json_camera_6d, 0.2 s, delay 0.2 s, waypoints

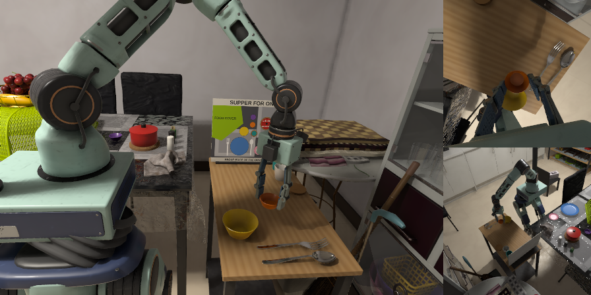R 136 135 703, -6 91 41, 73 32 -60, 58. Base. Camera 1248, 6 -91 -41
{"arm": {"position": [0.136, 0.135, 0.703], "rotation": [0.677, -0.260, 0.689, 0.733, 0.320, -0.600], "gripper": 0.058}, "base": [0.000, 0.000, 0.000]}

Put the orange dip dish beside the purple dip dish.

{"arm": {"position": [0.054, 0.099, 0.748], "rotation": [0.676, -0.252, 0.693, 0.734, 0.319, -0.600], "gripper": 0.045}, "base": [0.000, 0.000, 0.000]}
